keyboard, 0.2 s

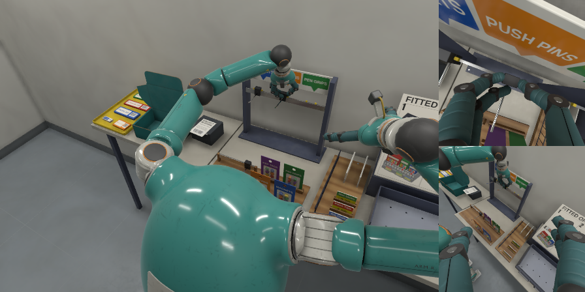R 295 476 571, -2 54 84, 95 -24 18, 126, tips 0 -75 146, 12 74 147, -12 74 147. L 213 700 1069, 17 90 40, 97 -9 -21, 14, tips 0 17 145, 12 -19 146, -12 -8 144. Base. Camera 983, -5 67 74, 100 7 0

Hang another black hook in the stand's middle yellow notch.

L> x13 thumb 0 4 2 index 0 -6 2
